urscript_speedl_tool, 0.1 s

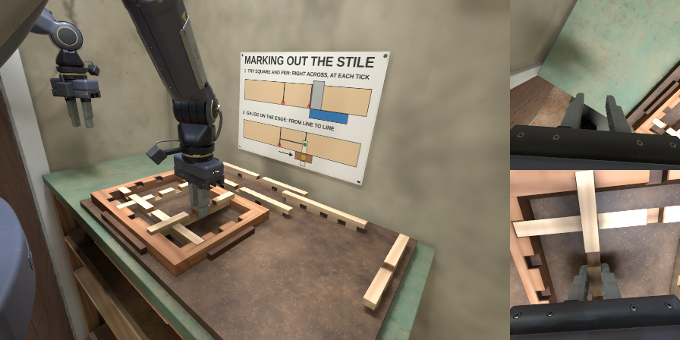R -109 293 500, 0 100 0, -76 0 66, 17. L -493 166 745, 0 100 0, 98 0 -18, 32. Base. Camera 341, 2 36 93, 100 -5 0

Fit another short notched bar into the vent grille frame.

speedl(in_tool([-0.002, -0.003, 0.032, 0.00, -0.01, -0.02]), a=5) # right
rq_move(255) # right
speedl(in_tool([0.000, 0.000, 0.000, 0.00, 0.00, 0.00]), a=5) # left
rq_move(181) # left
set_base([0.000, 0.000, 0.00])
